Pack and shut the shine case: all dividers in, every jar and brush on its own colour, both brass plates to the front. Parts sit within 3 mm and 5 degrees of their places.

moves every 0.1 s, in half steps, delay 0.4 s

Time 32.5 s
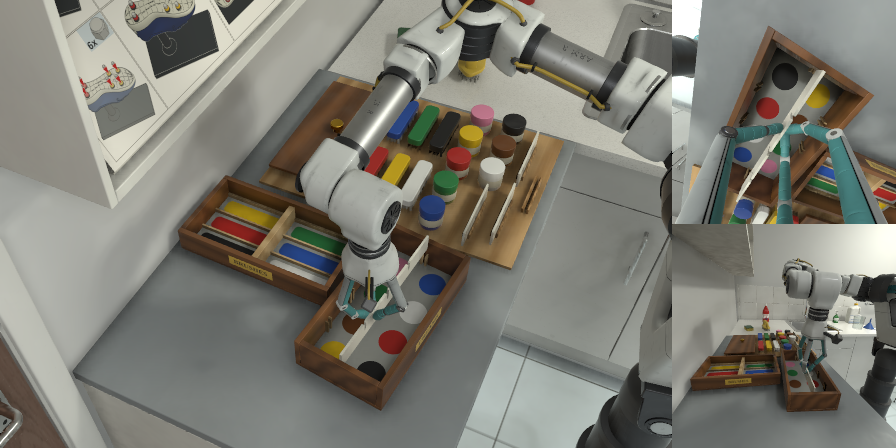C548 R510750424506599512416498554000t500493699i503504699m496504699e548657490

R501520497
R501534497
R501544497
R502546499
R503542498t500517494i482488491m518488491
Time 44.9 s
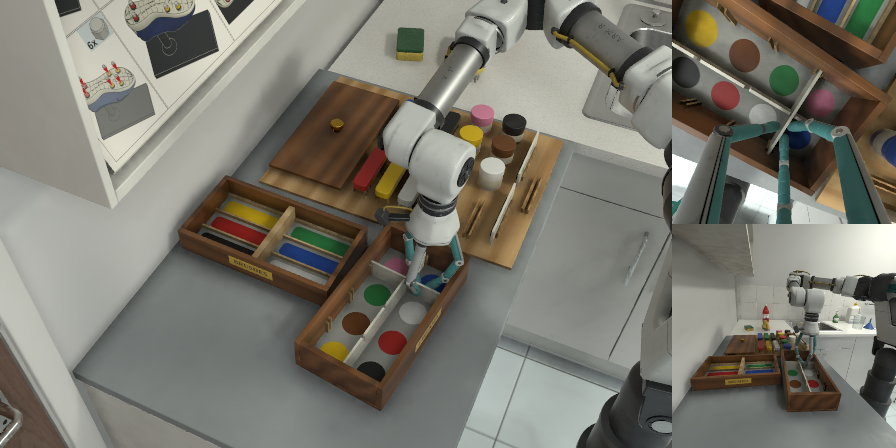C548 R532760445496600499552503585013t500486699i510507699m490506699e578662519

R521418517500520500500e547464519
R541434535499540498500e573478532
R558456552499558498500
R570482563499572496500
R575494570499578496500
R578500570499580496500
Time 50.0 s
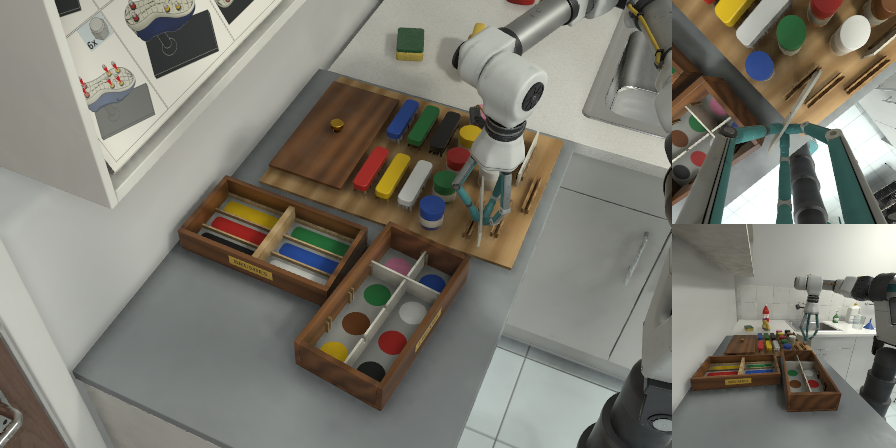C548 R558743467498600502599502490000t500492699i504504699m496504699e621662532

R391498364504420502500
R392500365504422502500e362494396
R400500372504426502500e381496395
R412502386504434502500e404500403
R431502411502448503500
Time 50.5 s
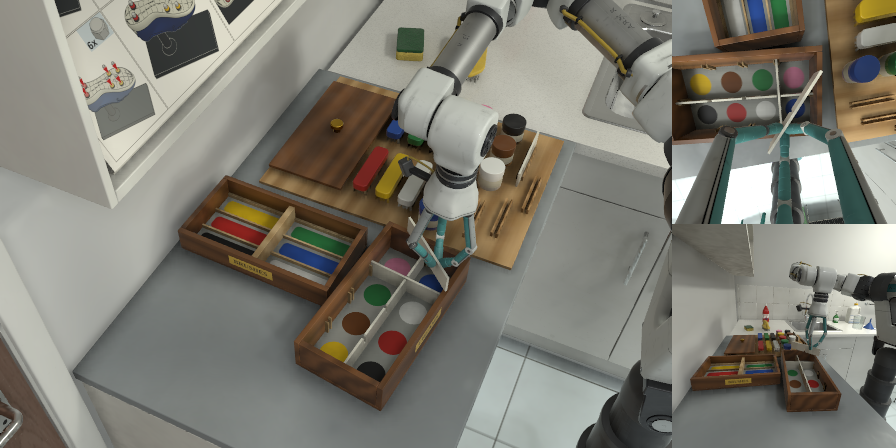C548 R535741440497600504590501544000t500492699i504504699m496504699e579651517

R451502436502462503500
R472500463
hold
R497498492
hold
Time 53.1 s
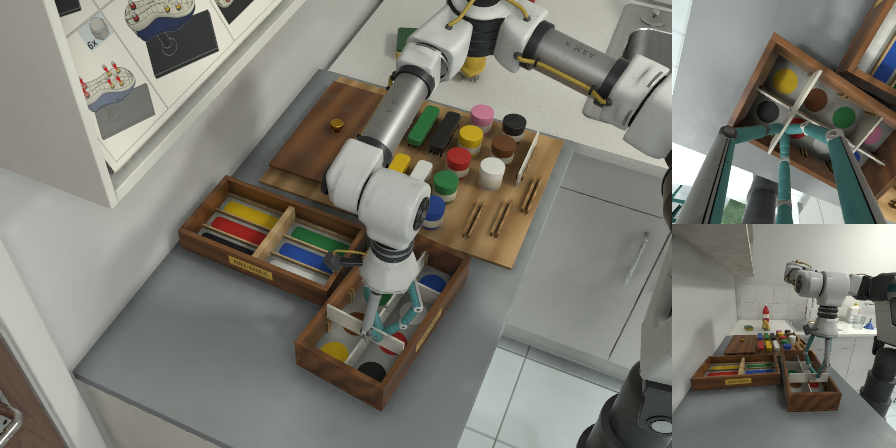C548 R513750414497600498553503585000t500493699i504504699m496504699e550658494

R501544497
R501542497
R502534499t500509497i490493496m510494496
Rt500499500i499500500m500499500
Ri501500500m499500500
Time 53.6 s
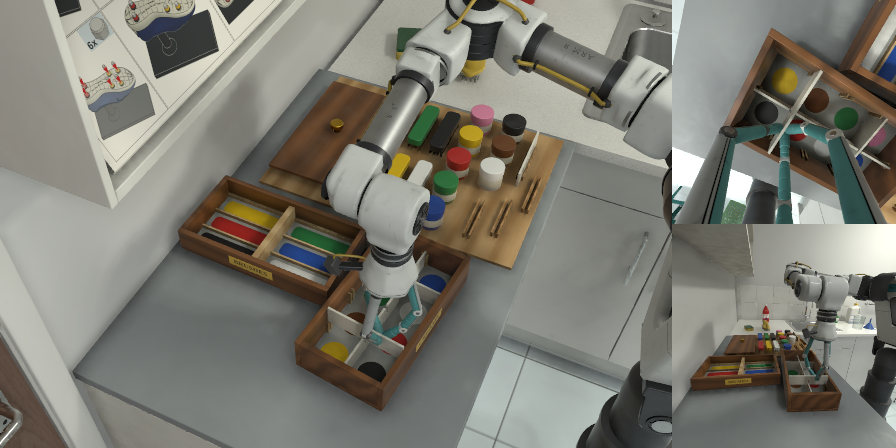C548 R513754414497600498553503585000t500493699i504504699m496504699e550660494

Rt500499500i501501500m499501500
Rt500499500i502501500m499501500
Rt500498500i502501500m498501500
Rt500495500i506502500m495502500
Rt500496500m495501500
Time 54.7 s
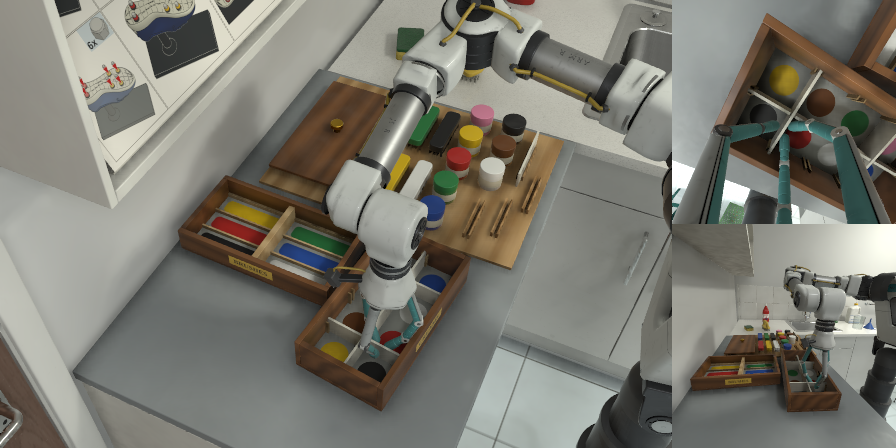C548 R513760415497600498553503585014t500486700i511508700m489507699e549663494

R503458498e507472503
R512432511502504499500
R524420532502512499500m500500501
R549434568500524500500m501500500
R572458601499536498500
R592480626499544498500
R599492636501548497500e642500614
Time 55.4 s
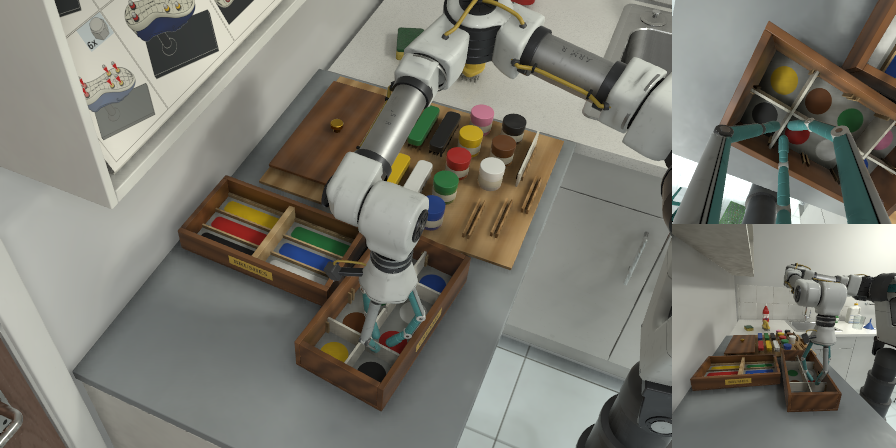C548 R513755415497600499554503584015t500487700i512507700m487507699e550660494

R600498638501548497500e657504608
R599498636501548497500
R599500636501550497500
R599500636501550497500
R599500636501550497500
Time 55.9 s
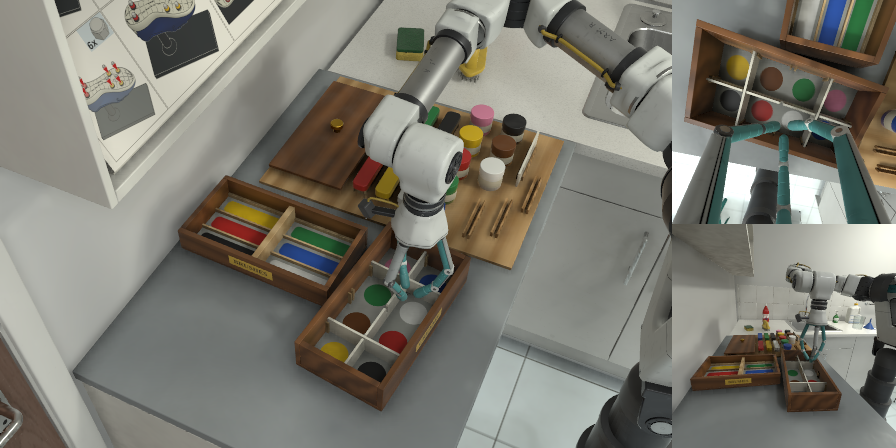C548 R527747435497600499572503569015t500487700i512507700m488507699e570656513

R599502636501548497500
R600502635501548497500
R600504635502548496500
R599504636502550496500
R599506636502550496500
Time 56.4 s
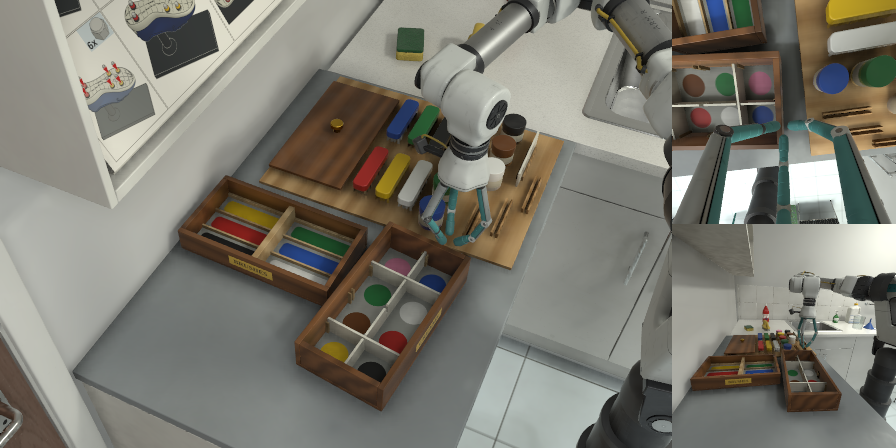C548 R547747464497600499592503540015t500487700i512507700m488507699e608661530

R600506638502550496500e673564448
R600504638502548499500e657562438
R599506636502548499500e637558434
R598510634502548499500e615548435
R592512626502546496500e588540444
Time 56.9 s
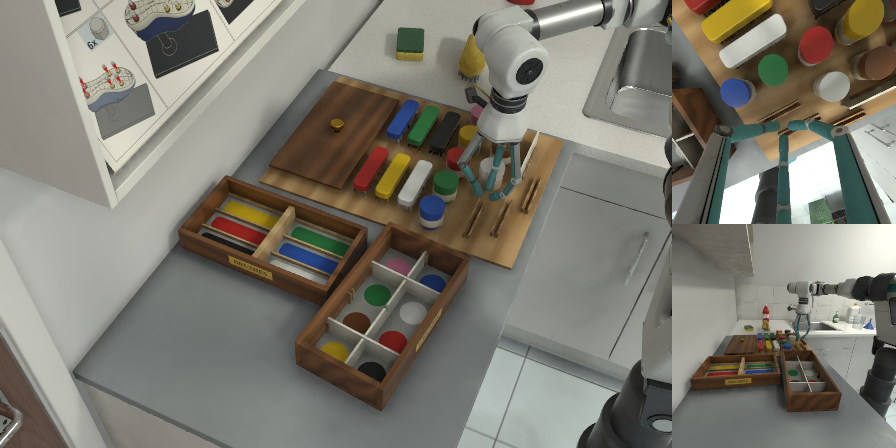C548 R568748493498600499600502506015t500487700i512507700m488507699e650673530

R584514615502542496500
R566514588502532499500
R548512562502522499500
R528506534502512499500
hold
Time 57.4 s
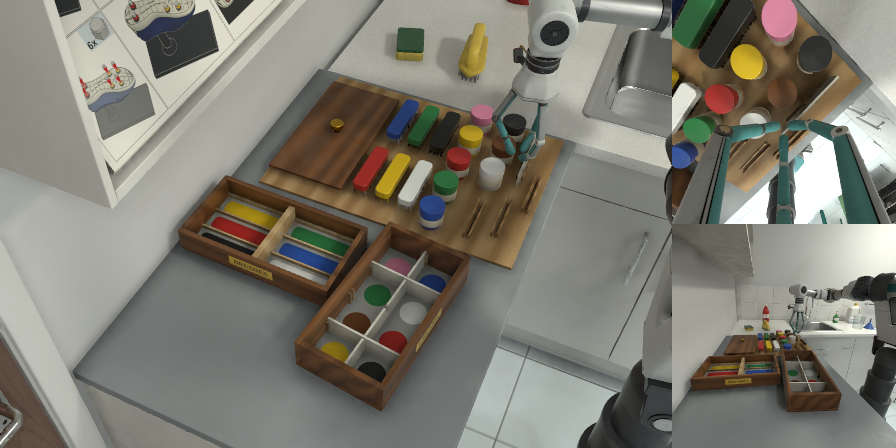C548 R588750522499600499596501472015t500487700i512507700m488507699e677684517

hold
hold
hold
hold
hold
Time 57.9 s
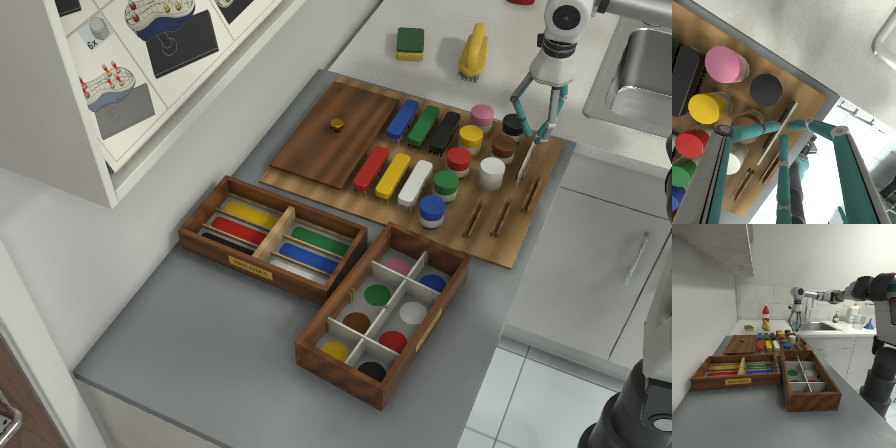C548 R597752535500600499590500457015t500487700i512507700m488507699e683686512

R499498498
R496496498
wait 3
R501498497
hold
R501500497
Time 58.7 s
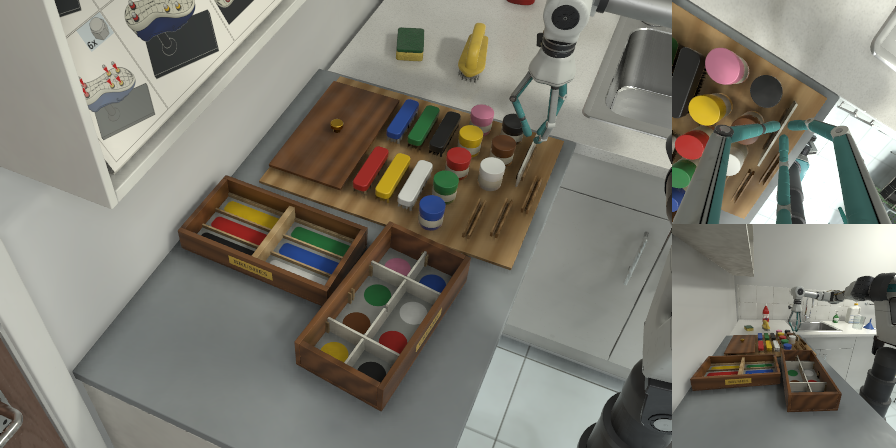C548 R597752535500600500590500457015t500487700i512507700m488507699e683686513

R501514497
R502528496
R502538496e502510496
R502536496
R501526497
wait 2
Rt500503500i497499500m502499500
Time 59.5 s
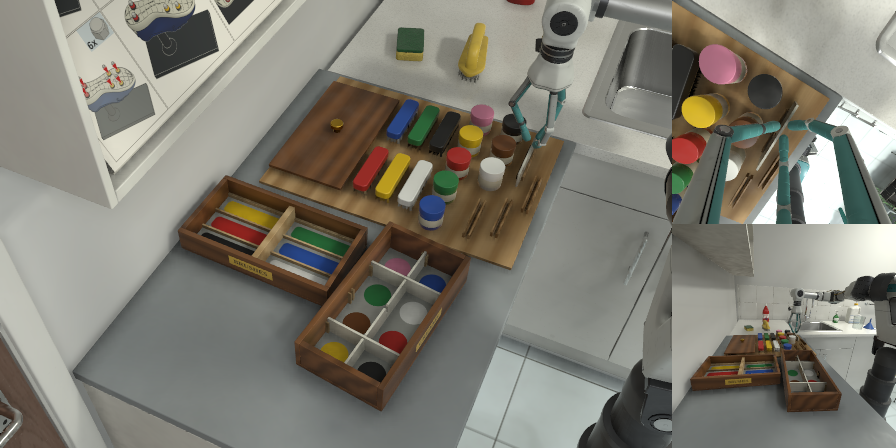C548 R597756535500600500590500457015t500487700i512507700m488507699e683686512

Rt500505500i495497500m504498500
Rt500505500m504498500
Rt500505500i495497500m504498500
Rt500500499i495497500m504498500
Rt500500499i494496499m500499500
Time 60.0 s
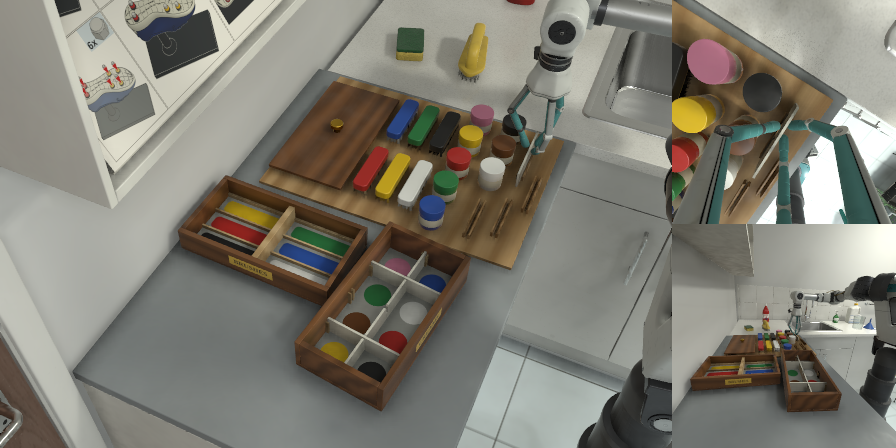C548 R597760535500600500590500457014t500487700i511506700m488506699e683687512

Rt500508497i493494496m506495497
Rt500515495i486491492m514492493
Rt500519493i481488489m520489490
Ri481487490
Ri482487490
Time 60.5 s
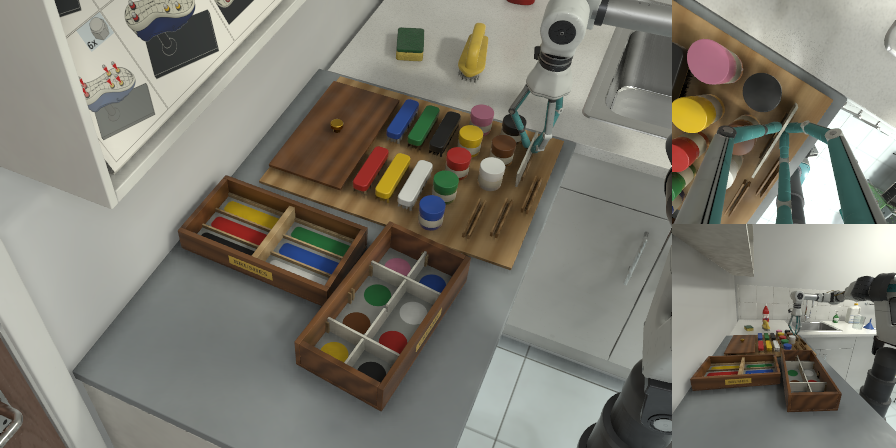C548 R597760535500600500590500457004t500489700i505504700m493504700e684687512

Ri483487491
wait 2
R501478497
R499456496
R487432482502494499500
R471420464502486499500e476492519
R442426433499472498500e452484536
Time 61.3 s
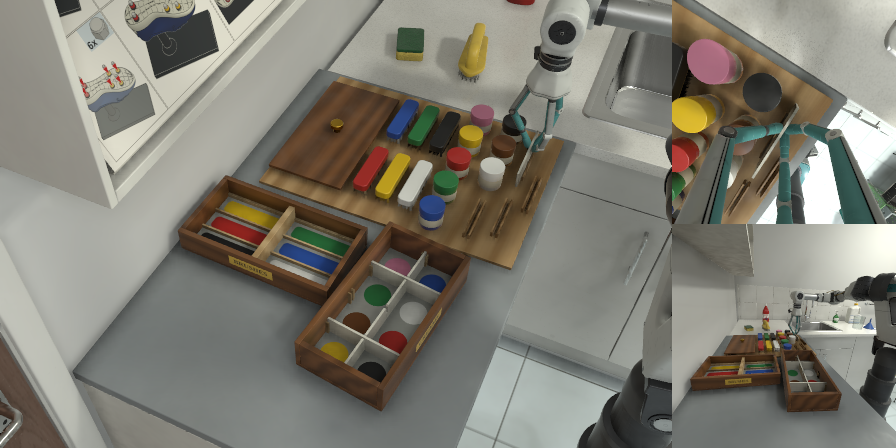C548 R597760535500600500590500457000t500492699i503504699m495504698e684687512

R417440404499460498500e425476550
R400460384498452497500e406460560
R392476375498448497500e383452564
R390486372496448498500
R390490372496446498500
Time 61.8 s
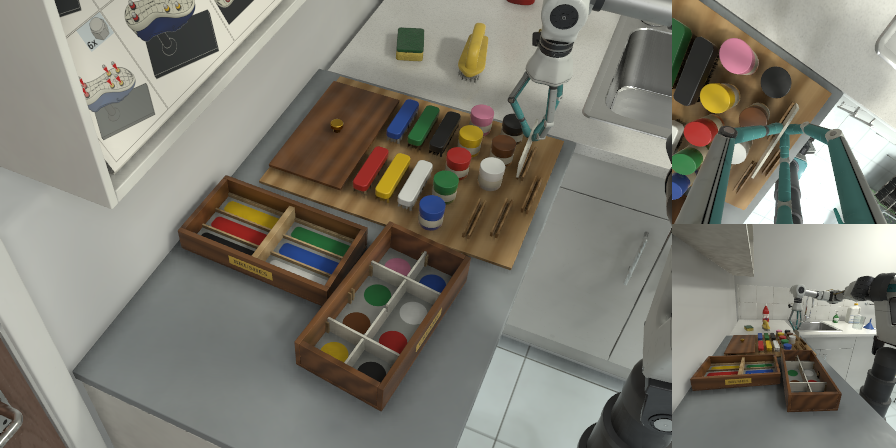C548 R593748530500600500593500463000t500492699i503504699m495504698e680685515

R390492369496446498500
R390492369497446499500
R390492369496446501500e329444516
R390492369496446501500e327444503
R391492371496446501500e327450488
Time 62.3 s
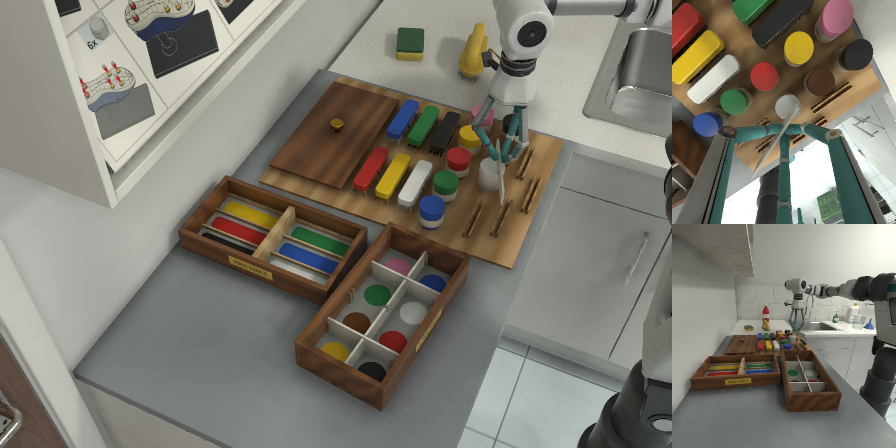C548 R571743506502600499600498498000t500492699i503504699m495504698e655675528

R391492371496448501500e329456475
R393492370494446499500e332466461
R393492370494446499500e338472449
R390494369493446500500
R391498371494448502500
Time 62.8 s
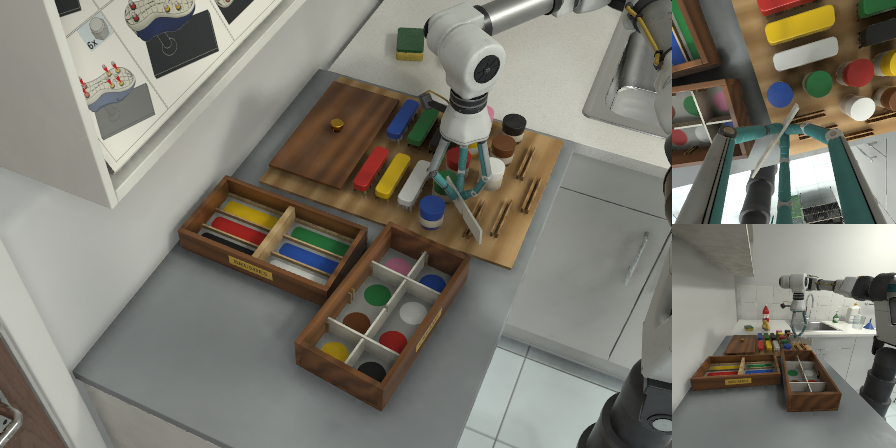C548 R548741480504600499593497536000t500492699i503504699m495504698e617662532

R400500380494452502500
R412502391494456502500
R432502416497466502500
R451502439497474502500e446500457
R473500465e470500474
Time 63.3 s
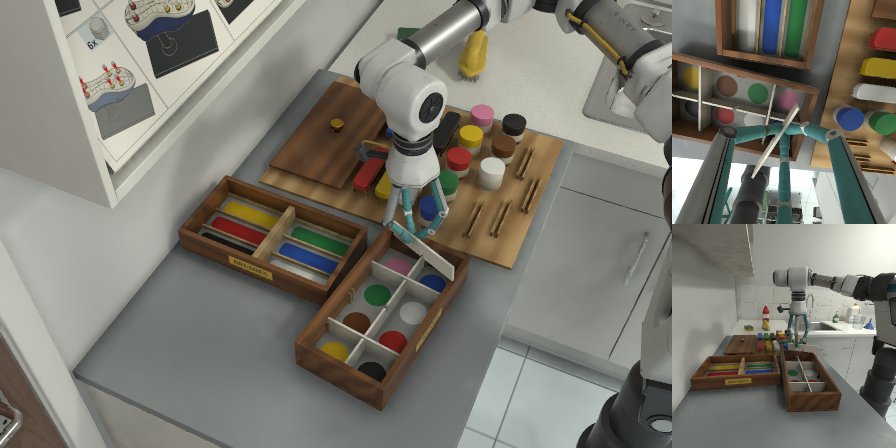C548 R525741454506600497573497568000t500492699i503504699m495504698e581656520

hold
hold
hold
hold
hold
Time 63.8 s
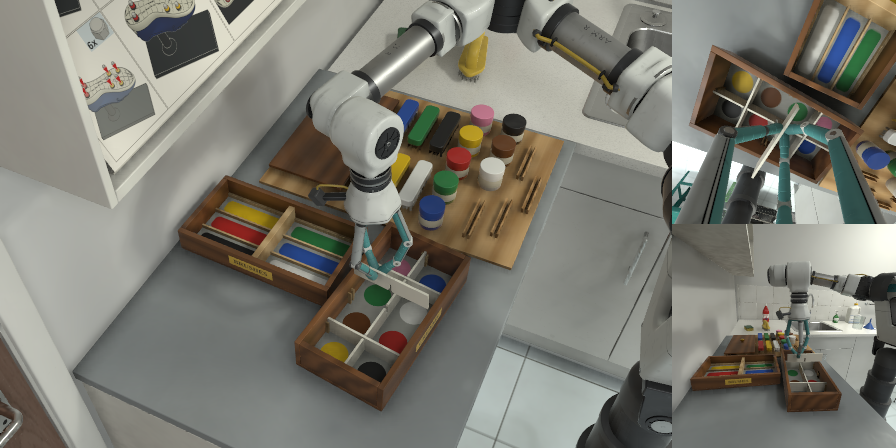C548 R511741438507600496555499584000t500492699i503504699m495504698e563656507

hold
R503498498
Rt500517493i484487491
hold
R502498496
R502498496
hold
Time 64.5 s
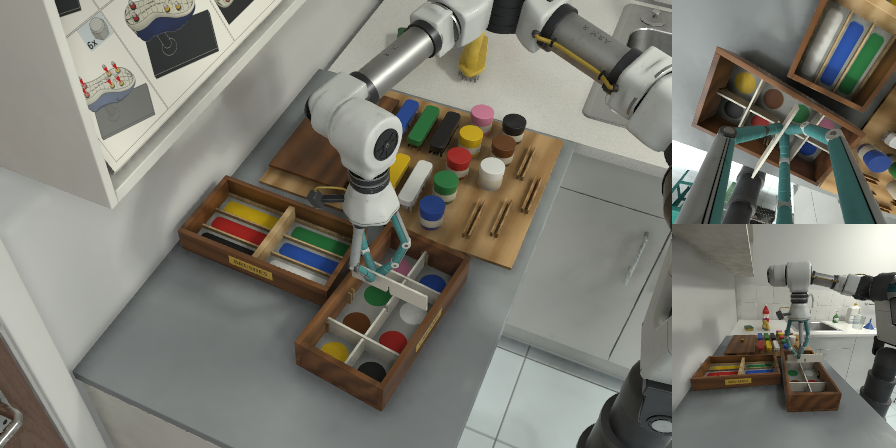C548 R511741437507600496554500584000t500492699i503504699m495504698e563656507

hold
R501504497498498501500
R501512497495496503500
R500518500
R498520501
R496520501
R496520501
R499520498502500503500
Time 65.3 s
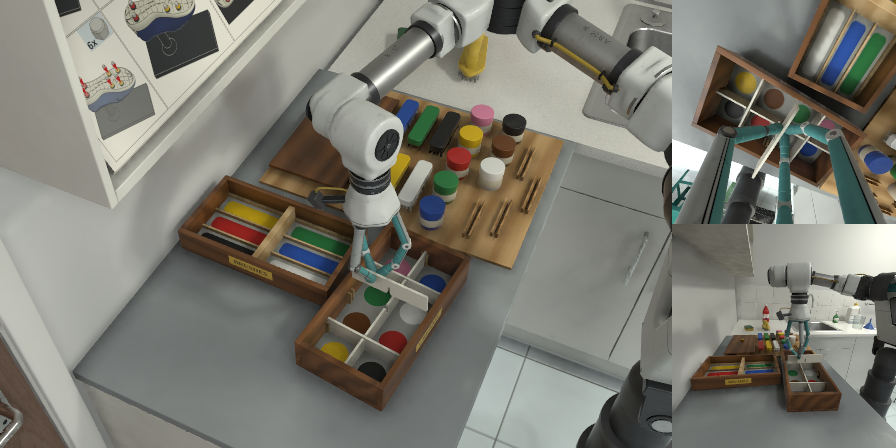C548 R511742437506600495553501585000t500493699i503504699m495504698e563657508

R504518495505500507500
R505518494507500510500
R505516494505500511500
R504510495
hold
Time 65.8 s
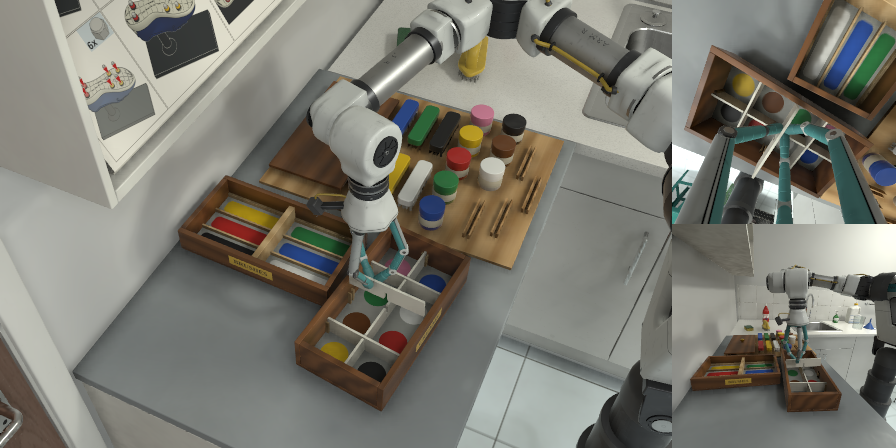C548 R510747438505600494553503585000t500493699i503504699m495504698e563660508

R503500498501500502500
hold
hold
hold
R502508499
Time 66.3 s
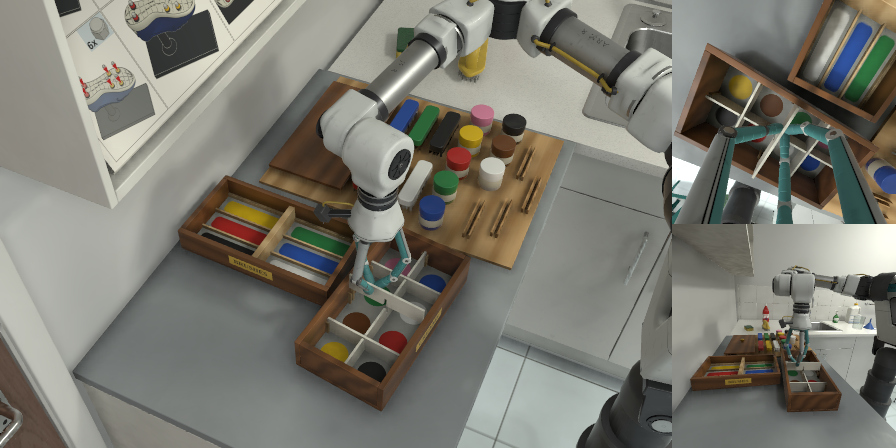C548 R510750437499600497552503585000t500493699i503504699m495504698e564660509

R502520499
R502534499
R502542496
R502544496i484488492
R502540496t500513495i488491494m513491494
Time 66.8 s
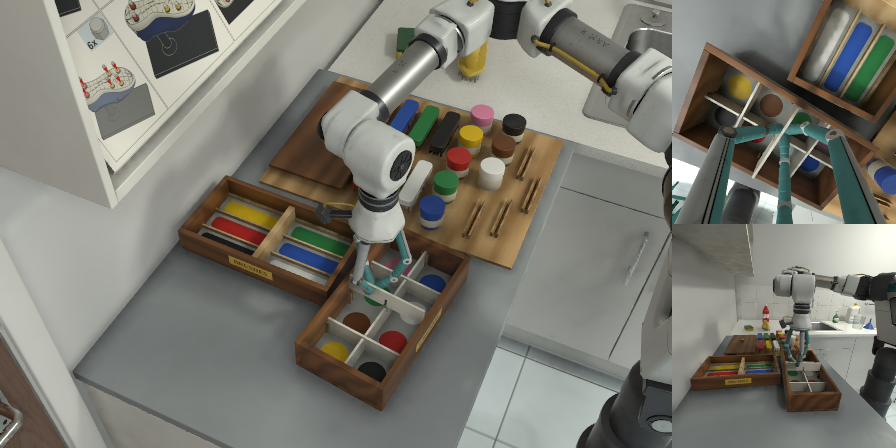C548 R510751437499600497552503585000t500493699i503504699m495504698e564660509

R502524496t500504498i496497498m505497498
R502512496t500499500i501500500m499500500
Rt500499500i501500500m499500500
Rt500499500i501501500m498501500
Rt500498500i502501500m498501500
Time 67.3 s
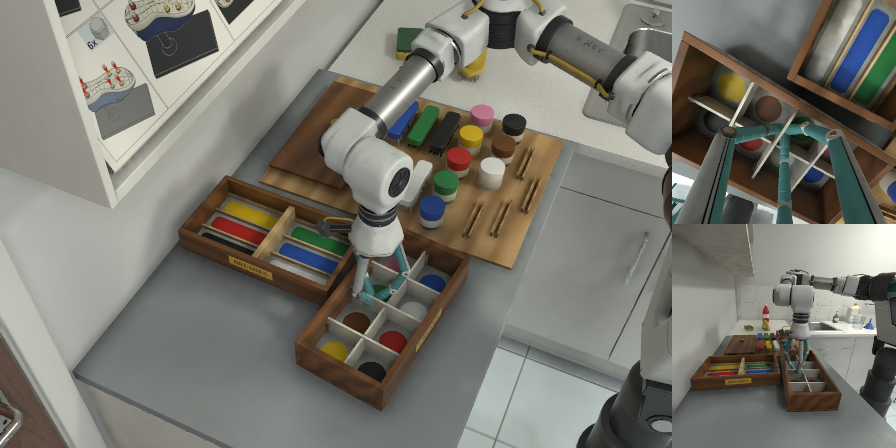C548 R511759437499600497552503585000t500493699i503504699m495504698e563664508

Rt500497500i503501500m497501500
hold
Rt500499500i503501500
Ri504501500m499500500
Rt500499500m498500500
Rm498500501
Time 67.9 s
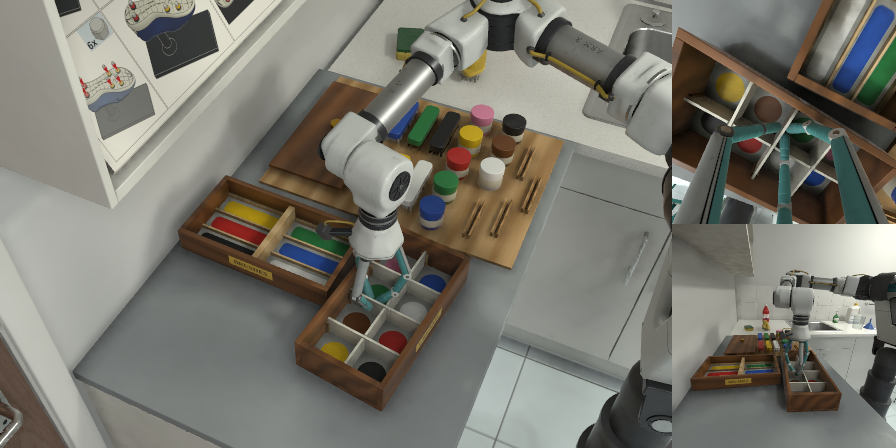C548 R511760437499600497552503585009t500488699i507507699m491506699e562665508

Ri502500500
hold
hold
R502480499
R503458501t500497501i506501501m495502501e509474503
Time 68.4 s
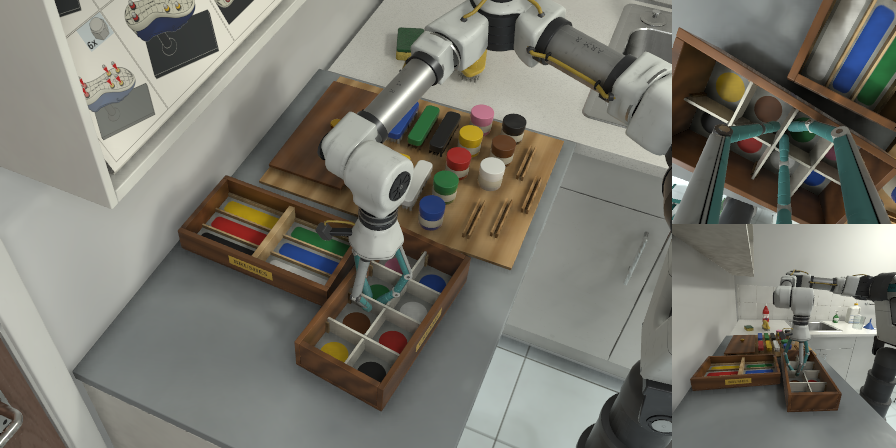C548 R511760437499600497552503585013t500487699i510507699m489507699e562665508

R509432513502504499500t500491501i510504501m491505500e523462516
R522420531502508499500t500486500i512507500m488507500
R539432570502516499500t500483500i513508500m486508500
R560460604502524499500t500487500i511507500m488507500
R572482632502530499500i507504500
R579492642502532499500e647508579
R580496644502532499500e651514568
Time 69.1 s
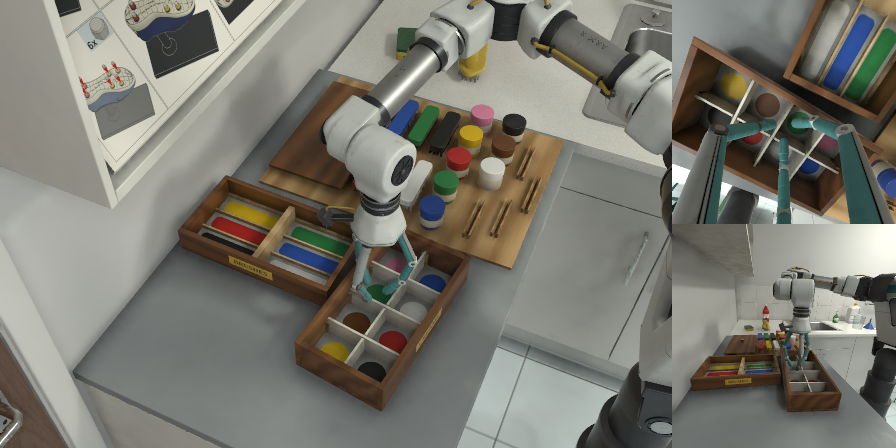C548 R512752439499600498554503584033t500477700i520511700m480511700e565660510

R582498643502532499500e656518557
R582500643501532497500e658524546
R580502644501532497500
R580502644502532499500
R580502644503532498500
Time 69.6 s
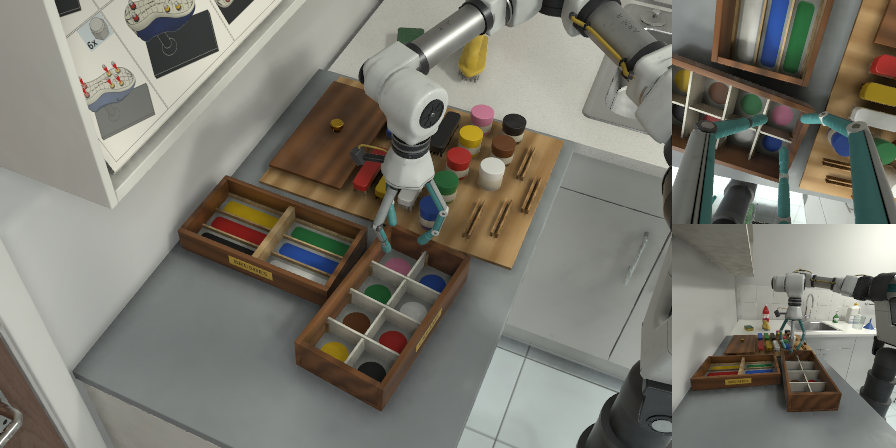C548 R525747465499600498569502572059t500465700i531518700m469518700e591659525

R581502646503534498500
R581502646503534498500
R581504646503534498500
R580504644502532499500
R575502633502530499500
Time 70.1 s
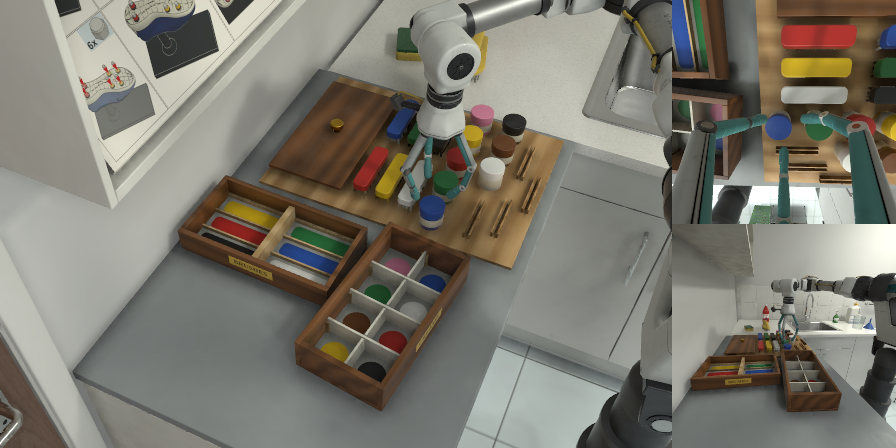C548 R542747496499600498584502554059t500465700i531518700m469518700e623666532

R567502619502526499500
R554500592503520498500
R538500566504516499500
R522498538
hold
